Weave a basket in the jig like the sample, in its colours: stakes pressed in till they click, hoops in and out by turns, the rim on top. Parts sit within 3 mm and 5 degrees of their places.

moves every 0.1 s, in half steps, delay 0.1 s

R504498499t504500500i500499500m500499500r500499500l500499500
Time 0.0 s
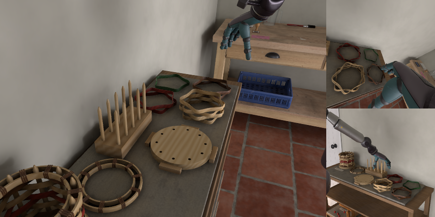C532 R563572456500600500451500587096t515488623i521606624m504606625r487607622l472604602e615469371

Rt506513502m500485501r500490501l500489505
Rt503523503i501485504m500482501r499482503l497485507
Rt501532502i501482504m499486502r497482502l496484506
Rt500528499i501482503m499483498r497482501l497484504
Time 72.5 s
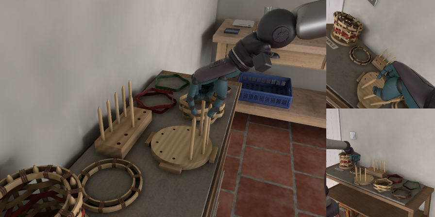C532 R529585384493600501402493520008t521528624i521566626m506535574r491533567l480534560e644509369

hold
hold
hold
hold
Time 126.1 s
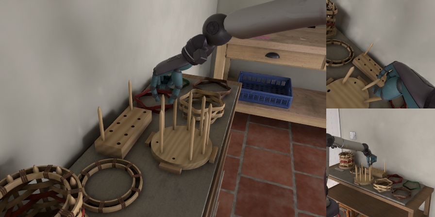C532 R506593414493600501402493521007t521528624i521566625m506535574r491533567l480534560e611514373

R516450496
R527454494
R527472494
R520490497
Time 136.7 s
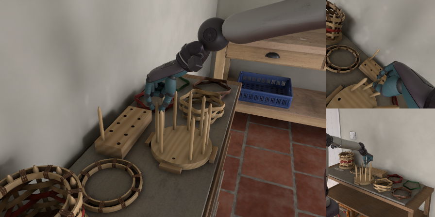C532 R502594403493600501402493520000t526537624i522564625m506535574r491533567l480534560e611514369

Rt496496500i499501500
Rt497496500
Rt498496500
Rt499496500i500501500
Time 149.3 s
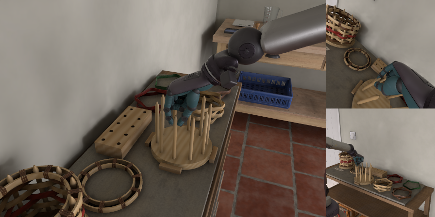C532 R515593386490599502403490520000t521542624i521562626m506535574r491533567l480534560e627510365

Rt505498499
Rt505498499i500502500
Rt503496500i500502500
Rt498495501
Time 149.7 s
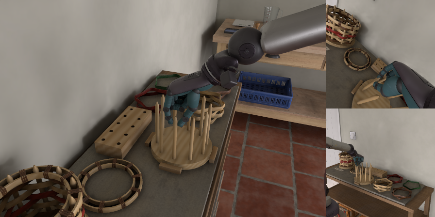C532 R515593386490599502403490520000t525540623i521564626m506535574r491533567l480534560e627510365

Rt496494501
Rt496495501
Rt497495500
Rt498495500
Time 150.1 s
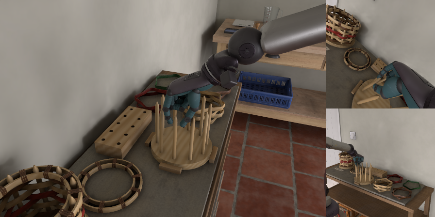C532 R515593386490599502403490520002t522533624i521566626m506535574r491533567l480534560e627510365

hold
Rt499496501
Rt499494501
Rt500493501
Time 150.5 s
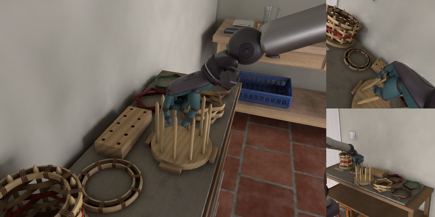C532 R514593386490599502403490520005t521530624i521566626m506535574r491533567l480534560e627510365

Rt500492501
hold
Rt500495500
Rt500497500
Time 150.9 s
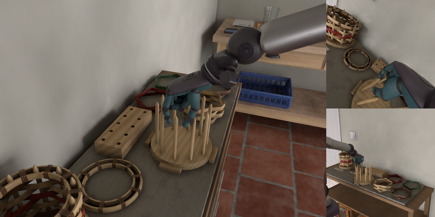C532 R514593386490599502403490520009t521526625i521566626m506535574r491533567l480534560e627510365

Rt500499500
Rt500500499
Rt500501500
Rt500501500
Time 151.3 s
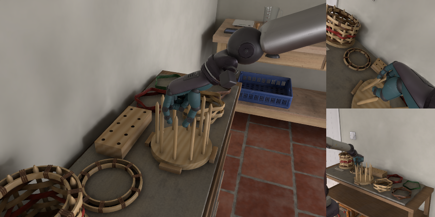C532 R514593386490599502403490520008t522528625i521566626m506535574r491533567l480534560e627510365

hold
Rt500498501
Rt500497501
Rt500495501
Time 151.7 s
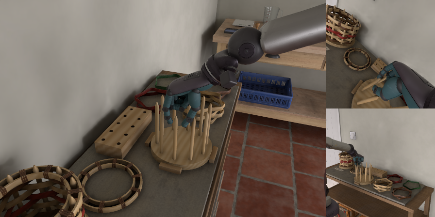C532 R515593386490599502403490520006t522529624i521566626m506535574r491533567l480534560e627510365

Rt500495501
hold
Rt500496500
Rt500498499
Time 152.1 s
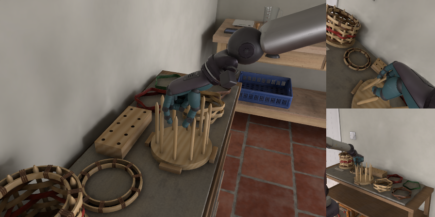C532 R514593386490599502403490520009t522527625i521566626m506535574r491533567l480534560e627510365

R504498499t500499499
R504482499t500499499
R504464499t500499500
R508456499500512500500
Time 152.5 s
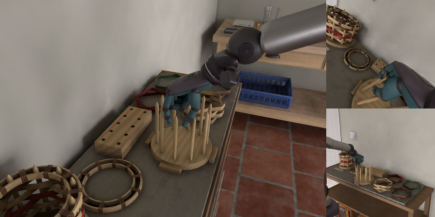C532 R515592386490600502403490520008t522527624i521566626m506535574r491533567l480534560e628510365

R511464494500526498500t498500501
R515472490499536496500t498501501
R515476490499540496500
R513484494499532496500
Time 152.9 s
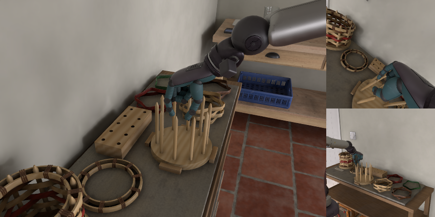C532 R516587385492600503405491531008t521527625i521566626m506535574r491533567l480534560e631510364

R512494496
R508508499
R508520499
R506528499
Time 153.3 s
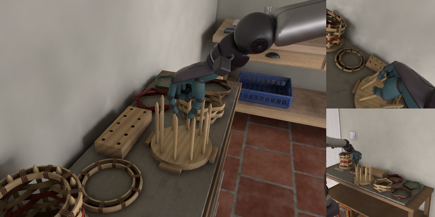C532 R518585384494600503411493544008t520528625i521566626m506535574r491533567l480534560e631510364

R506532499
R506530499i500501500
hold
hold
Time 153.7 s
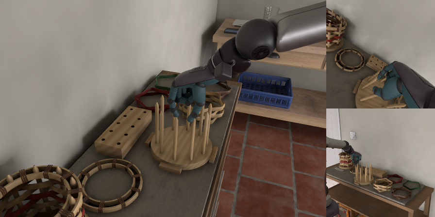C532 R518587383492600503411491544007t520528625i521565625m506535574r491533567l480534560e631510364

hold
R506502501
R506480501
R504466501
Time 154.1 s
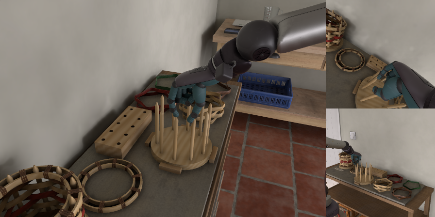C532 R518587383492600504411491544007t520528625i521565624m506535574r491533567l480534560e631510364

R502460502i500499500
R504470501
hold
R502494500
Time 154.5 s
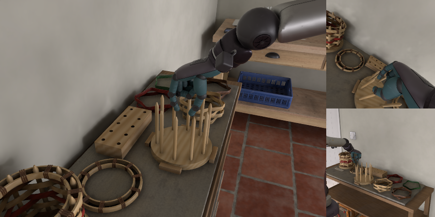C532 R518582383494600503411493544008t520528625i521566625m506535574r491533567l480534560e633510365

hold
hold
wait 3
Rt499496500i500506501m500501504
Rt498484502i501519503m499508524r500501500l501501500
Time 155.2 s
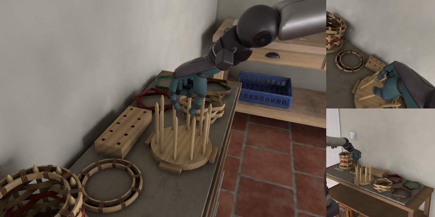C532 R518582383494600503411493544007t520528625i521565625m506535574r491533567l480534560e633510365

Rt496470500i502530501m499529543r500502500l500502500
Rt496467497i502529498m501558543r500504500l499503500
Rt497476496i501520497m501560525r499506499l500502501
Ri501511497m501540506r499504498l500501500
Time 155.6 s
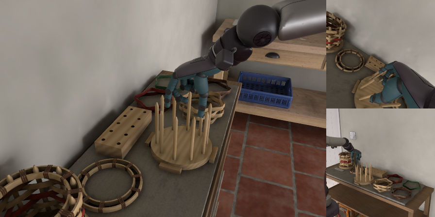C532 R518582383494600503411493544064t516501626i523595627m505564619r491535567l480536560e633510365

Rm501519500r500503499l500501500
Rl500501500
Rt500499500i500501500m500503500r500501500l500501500
hold
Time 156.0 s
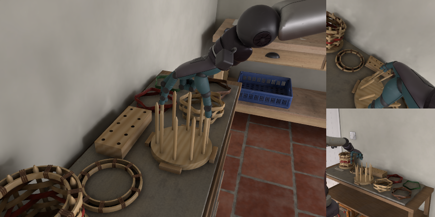C532 R518582383494600503411493544096t515488623i524606624m506606626r490540566l479538560e633510365

hold
Rl500501499
R504498503t500503501i500496501m500496500
R511500519500504500500t500512501i500488501m500488500
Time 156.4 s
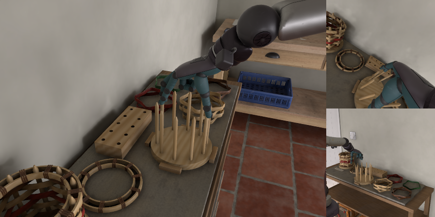C532 R518582383494600503411493544096t515488623i524606624m506606625r490540566l479539560e633510365

R518500542498506500500i500486501m500488500
R530500575498514500500t500512500i500488500m500488500
R540498602498520500500t500511500i500489500m500488500
R548498619498524498500t500513500i500489500m500488500
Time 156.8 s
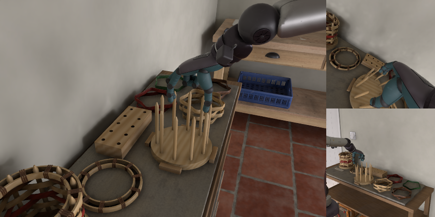C532 R521582391494600503413493549074t515502624i524590626m506591625r490540566l479539559e634509366

R551498626498526498500t500513500i500489500m500488500
R553500626498528498500t500511500i500488500m500488500
R551500626498528498500t500510500i500488500m500488500
R551504626500528498500t500509500i500492500m500489500
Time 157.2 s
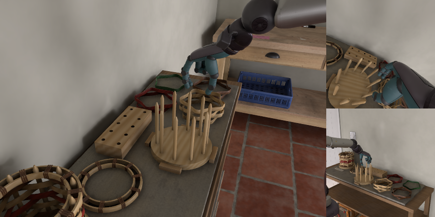C532 R530582412495600502422495562043t515517624i524575626m506576625r490540566l479539559e636509367

R551510626500526498500t500509500i500494500m500495500
R551524622498526498500t500503500m500496500
R548540619498524498500t500503500e443506493
R545552615498524498500t501504499i500496499m500496499
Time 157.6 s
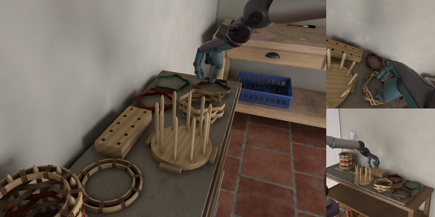C532 R540586436497600501433497575027t515525624i524567626m506567625r490540566l479539559e630510367

R543560611500524498500t500502500i500499500m500499500
R545562611500524498500m500501500
R545564611500524498500i500502500
R545566611500522498500i500501500m500501500
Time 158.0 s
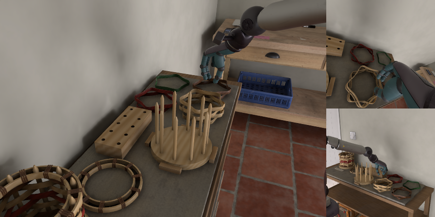C532 R546595453499600501443499582024t515527624i524566626m506566625r490540566l479539559e620511368

R545566609500522498500
R544568605500522500500
R541568597498524500500
R532568574500518500500
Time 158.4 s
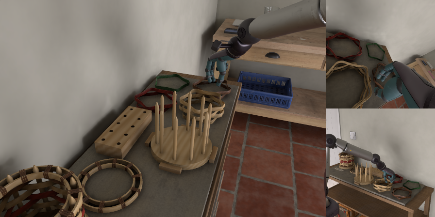C532 R553606471500600500455500589024t515527624i524566625m506567625r490540566l479539559e607516376

R520566546
R511548521
R507526507
hold
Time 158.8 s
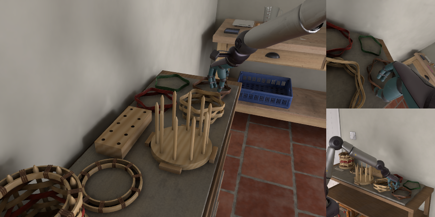C532 R557617479500600500460500592024t515527624i524566625m506567625r490540566l479539559e601520385

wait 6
R500500498
hold
hold
hold
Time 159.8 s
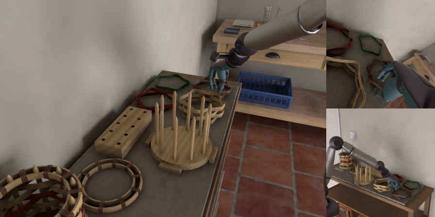C532 R556618479500600500460500592024t515527624i524566625m506567625r490540566l479539559e600520386

R500506498498502500500t500504500i500496500m500497500
R497512496t500505500i500495500m500495500
R497520496t500505500i500494500m500495500
R500522498t500505500i500494500m500495500
R502520500t500504500i500494500m500495500
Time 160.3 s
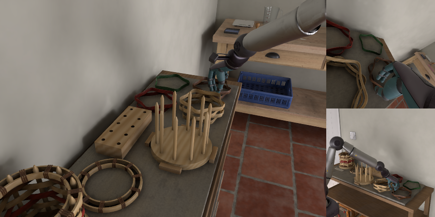C532 R556620479500600499461501592014t515532624i524561626m506562625r490540566l479539559e599521386

R502512500t500504500i500494500m500495500
R502506500t500505500i500494500m500495500
Rt500505500i500494500m500495500
Rt500505500m500495500
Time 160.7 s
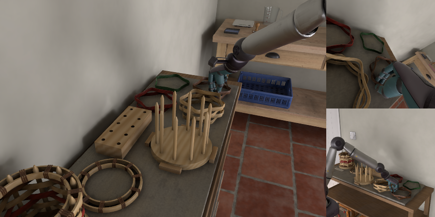C532 R556622479500600499461501592004t515537625i524555626m506556625r490540566l479539559e599522387

Rt500507497i499495498m500497498
Rt502522490i496488494m499491494r500501498l500500498
Rt505536480i495482491m499485490r500500497
Rt506538477i495480489m499483489r500500497l501500497
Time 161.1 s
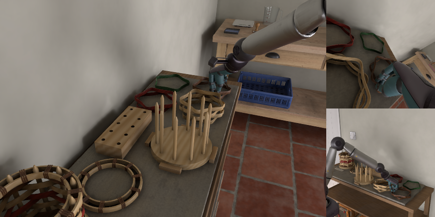C532 R556622479500600499461501592000t515539624i524551626m506553625r490540565l479539559e599522387

R502494500t507537478r500500497
R502472498i496479489r500500497l501501497
R501442494m500483490r500500497
R499406492r500500497l500500498
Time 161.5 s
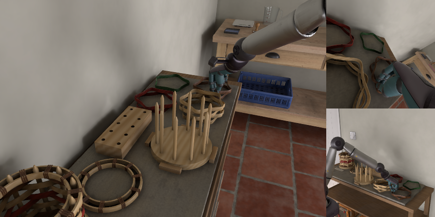C532 R556620479500600499461501592000t514541623i523552625m505553624r490540561l479540555e600521385

R498386486500498500500t506536479r500501497l500500498
R495392478500490500500
R494412467500482500500
R490440457500470500500r499501498l500501498
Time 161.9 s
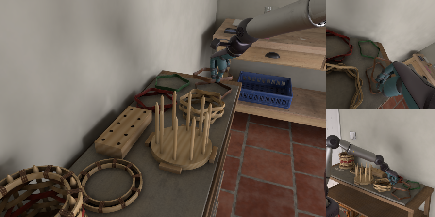C532 R555604477500600499459500591000t515541623i524551625m506553625r491541558l479540553e605517380

R487458449500460502500
R487470445500454502500
R486472441501452504500r500502499l500501499
R486472441501454504500
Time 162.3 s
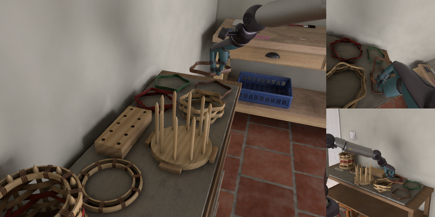C532 R553596469499600499441500581000t515541623i524551625m506553625r490542556l478541551e615513377

R486472439501454504500
R486474439499454504500
R486472439499452504500
R486472441500452502500
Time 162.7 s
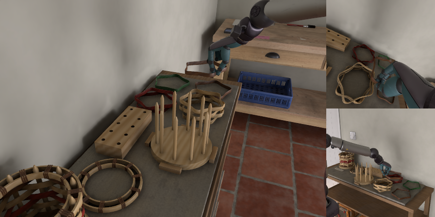C532 R550591459498600499421498562000t515541623i524551625m506553625r490543555l478542550e623511376

R486472441500452502500
R486474441501452504500
R486474439501452504500
R486472441501454504500
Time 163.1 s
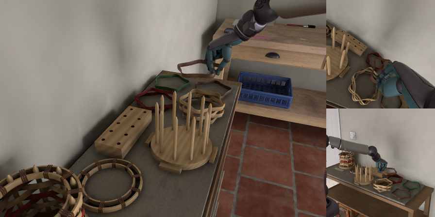C532 R547587448496600499407497537000t515541623i524551625m506553625r490543555l478542550e627510375

R486472441500454502500
R486472441500454502500
R484474440498452502500
R486474441499452504500
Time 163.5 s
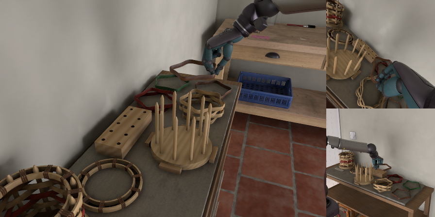C532 R544582438495600498401496510000t515541623i524551625m506553625r490543555l478542550e629510374

R486474441499452504500
R486474441501454504500
R486472441501454504500
R484472442500454502500
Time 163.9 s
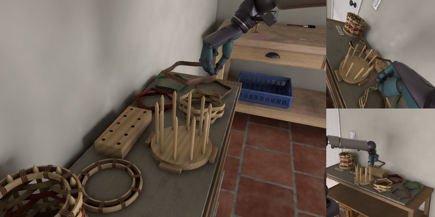C532 R541578428494600497402493481000t515541623i524551625m506553625r490543555l478542550e629510374

R484474442500452502500
R484474442500452502500
R486474441501452504500
R489478449499454504500
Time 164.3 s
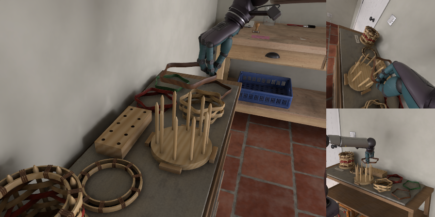C532 R538573418494600496411493455000t515541623i524551625m506553625r490543555l478542550e627511375

R492488457498456502500
R493518465500468502500
R494546469500480502500
R495568478
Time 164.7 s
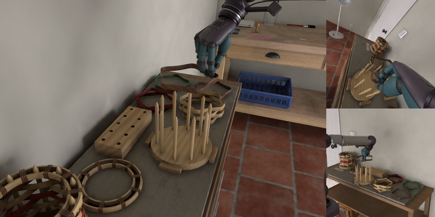C532 R536573409493600494427491433000t515541623i524551625m506553625r490543555l478542550e623511377

R498570488
R502550498
R504524499500500500500
hold
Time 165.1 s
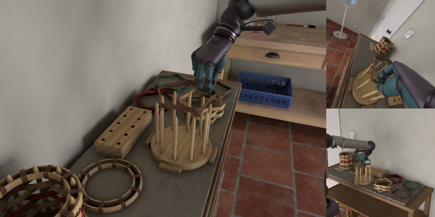C532 R535583407493600494428491431000t515541623i524551625m506553625r490543555l478542550e622512378

hold
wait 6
Rt507536479
hold
hold
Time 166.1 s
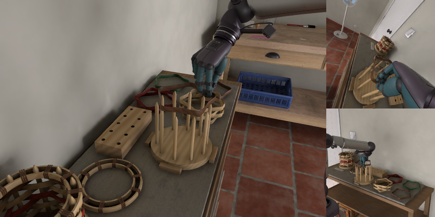C532 R535584407493600494428491431000t515541623i524551625m506553625r490543555l478542550e622512378

R504502499498510500500
R504508499496518503500
R504514499496516503500
R504518499
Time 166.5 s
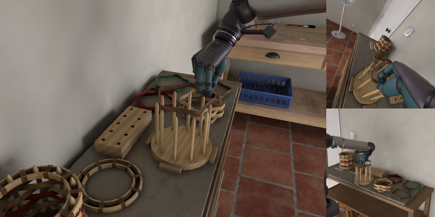C532 R535585407493599493424490435000t515541623i524551625m506553624r490543555l478542550e623511377

R502522500
R502524500
R502524500
R504526499
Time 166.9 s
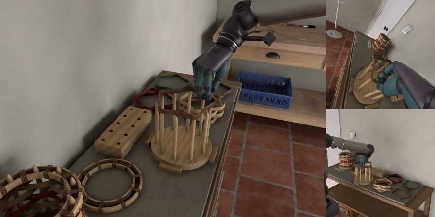C532 R535588407492599493423489437000t515541623i524551625m506553624r490543555l478542550e623511378

R502534500
R502544500e482504502
R502550500
R502546502
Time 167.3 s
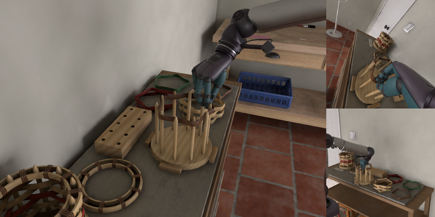C532 R535594407492599492423489437000t515541623i524551625m506553625r490543555l478542550e621512379

R504532499
hold
hold
hold
